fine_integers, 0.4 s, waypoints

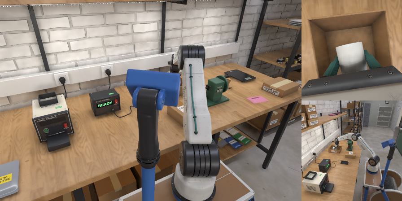R 966 -392 55, 36 -9 -93, 11 -98 13, 70. Camera -138 375 699, 76 -41 -51, -47 -88 1
96565,-39248,5454,29719,2007,5453,6991

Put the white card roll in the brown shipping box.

96488,-39171,3828,29729,2013,5418,8993
